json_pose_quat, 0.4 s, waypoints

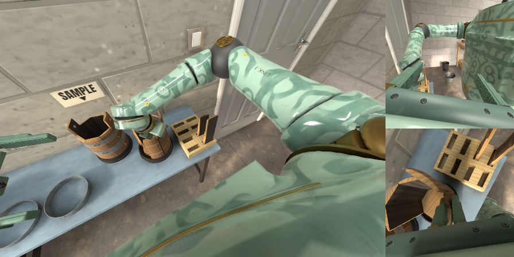R 447 -75 184, 26 -33 -91, -79 -62 0, 12. L 293 151 418, -27 -96 -7, -94 28 -19, 110. Base. Head -30 53. Camera 110 -37 626, 52 -30 -80, -50 -87 0
{"right": {"position": [0.447, -0.075, 0.184], "rotation": [0.095, 0.878, -0.427, 0.195], "gripper": 0.012}, "left": {"position": [0.293, 0.151, 0.418], "rotation": [0.501, 0.384, -0.622, 0.463], "gripper": 0.110}, "base": [0.000, 0.000, 0.000], "head": [-0.519, 0.933]}

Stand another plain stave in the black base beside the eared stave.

{"right": {"position": [0.448, -0.075, 0.174], "rotation": [0.097, 0.879, -0.425, 0.194], "gripper": 0.009}, "left": {"position": [0.293, 0.151, 0.417]}}
